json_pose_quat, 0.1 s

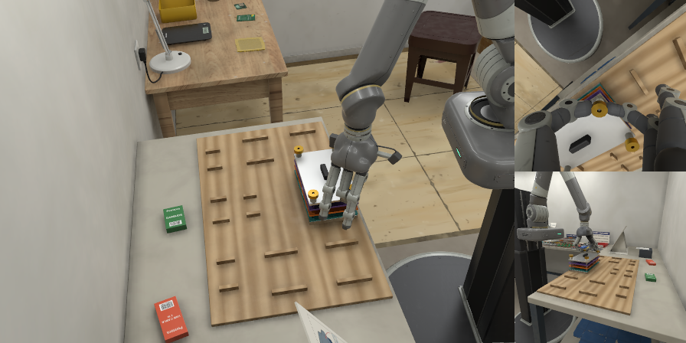R 401 94 97, 0 0 -100, 52 85 0, 19, tips 0 -23 158, 30 102 174, 0 19 160, -30 99 175. Base. Camera 560 1025 966, 6 -76 -65, -100 -2 -7
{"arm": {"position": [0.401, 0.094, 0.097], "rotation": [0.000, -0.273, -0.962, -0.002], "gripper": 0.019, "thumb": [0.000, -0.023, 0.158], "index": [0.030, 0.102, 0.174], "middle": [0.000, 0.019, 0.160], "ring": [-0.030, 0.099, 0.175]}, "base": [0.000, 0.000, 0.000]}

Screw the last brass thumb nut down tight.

{"arm": {"rotation": [0.000, -0.373, -0.928, -0.002], "gripper": 0.004, "thumb": [0.000, -0.022, 0.157], "index": [0.030, 0.101, 0.174], "middle": [0.000, 0.016, 0.159], "ring": [-0.030, 0.100, 0.174]}}
